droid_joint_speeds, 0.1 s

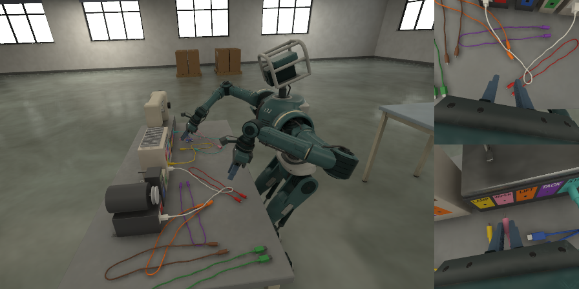R joints 108 51 -121 106 -121 50 68, 577 -245 61, 62 2 -79, 4 -100 0, 12. L joints 70 97 -50 130 -85 84 25, 359 370 169, 37 -6 -93, -18 -98 0, 33. Torso joints 343. Base. Camera 479 1109 672, -8 -89 -45, -99 11 -3

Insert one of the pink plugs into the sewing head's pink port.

[-0.11, -0.11, 0.03, -0.24, 0.03, -0.08, -0.03, 1.00, 0.00, -0.01, 0.00, 0.00, 0.00, 0.01, 0.01, 0.70, 0.000, 0.000, 0.000, 0.00]
